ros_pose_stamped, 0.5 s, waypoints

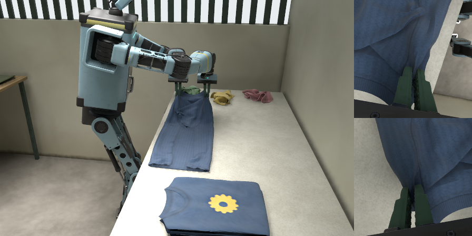R 504 21 937, 0 -5 -100, -98 18 -1, 7. L 341 49 936, 0 -5 -100, -98 19 -1, 6. Base. Camera 258 -1628 1540, 4 91 -41, 100 -4 0
right_pose: {position: {x: 0.5036, y: 0.0207, z: 0.9368}, orientation: {x: 0.639, y: -0.769, z: 0.019, w: 0.016}}
right_gripper: {position: 0.0071}
left_pose: {position: {x: 0.3410, y: 0.0492, z: 0.9363}, orientation: {x: 0.635, y: -0.772, z: 0.020, w: 0.014}}
left_gripper: {position: 0.0058}
base: {forward: 0.0000, left: 0.0000, turn_left: 0.000}

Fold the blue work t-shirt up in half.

right_pose: {position: {x: 0.5111, y: 0.0569, z: 0.9372}, orientation: {x: 0.648, y: -0.761, z: 0.020, w: 0.015}}
right_gripper: {position: 0.0077}
left_pose: {position: {x: 0.3482, y: 0.0808, z: 0.9361}, orientation: {x: 0.647, y: -0.762, z: 0.020, w: 0.014}}
left_gripper: {position: 0.0043}
base: {forward: -0.0089, left: -0.0213, turn_left: -0.027}
